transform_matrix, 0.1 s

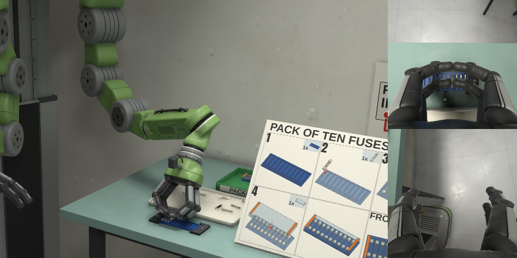R 321 -320 56, 53 20 -82, 15 -98 -13, 126, tips 18 -74 147, 18 74 147, -18 74 147, -18 -74 147. L 553 -1 19, 8 -53 -85, -99 -16 1, 0, tips 18 7 130, 18 -6 130, -18 -8 130, -18 9 130. Base. Camera 1387 -953 590, -61 75 -26, 77 64 4
right matrix: 0.832 0.154 0.533 0.321 0.056 -0.979 0.196 -0.320 0.552 -0.133 -0.823 0.056; gripper: 0.126; thumb: 0.018 -0.074 0.147; index: 0.018 0.074 0.147; middle: -0.018 0.074 0.147; ring: -0.018 -0.074 0.147
left matrix: 0.139 -0.987 0.081 0.553 -0.835 -0.160 -0.526 -0.001 0.532 0.005 -0.847 0.019; gripper: 0.000; thumb: 0.018 0.007 0.130; index: 0.018 -0.006 0.130; middle: -0.018 -0.008 0.130; ring: -0.018 0.009 0.130
base: 0.000 0.000 0.000

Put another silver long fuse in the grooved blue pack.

left matrix: 0.138 -0.987 0.081 0.553 -0.836 -0.160 -0.525 0.000 0.531 0.005 -0.847 0.017; thumb: 0.018 0.006 0.129; index: 0.018 -0.004 0.129; middle: -0.018 -0.006 0.129; ring: -0.018 0.006 0.129
